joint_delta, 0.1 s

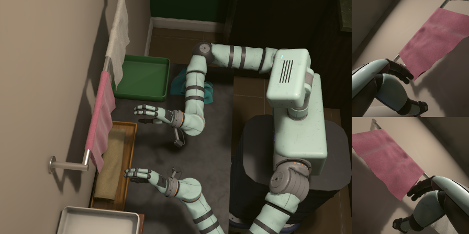R joints 101 29 -80 101 12 -114 134, 604 63 287, 98 5 -18, 18 0 98, 50, tips 13 8 105, 18 71 106, 3 71 105. L joints 41 67 -19 124 -15 -58 103, 601 278 286, 98 0 -18, -18 1 -98, 50, tips 13 -8 104, 17 -71 106, 3 -70 105. Torso joints 183. Base. Camera 439 671 1471, 3 -46 -89, -100 -9 2

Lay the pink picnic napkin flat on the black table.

R502499494496481496507500t500500500i500500500m500500500 L499491502493464508514501t500500500i500500500m500500500 T499
